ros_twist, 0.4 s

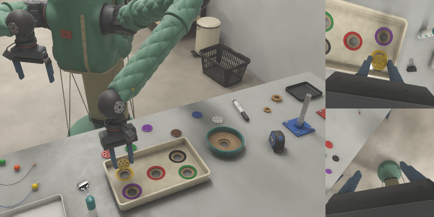R 638 73 228, 0 0 -100, 0 -100 0, 110. L 845 455 73, 21 15 -97, 57 -82 0, 44. Camera 1531 729 852, -78 -16 -61, -20 98 -1

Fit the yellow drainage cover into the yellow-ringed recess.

right_twist: {linear: {x: -0.001, y: -0.001, z: 0.000}, angular: {x: 0.00, y: 0.00, z: 0.00}}
right_gripper: {position: 0.110}
left_twist: {linear: {x: 0.001, y: 0.000, z: -0.035}, angular: {x: 0.00, y: 0.00, z: 0.00}}
left_gripper: {position: 0.039}
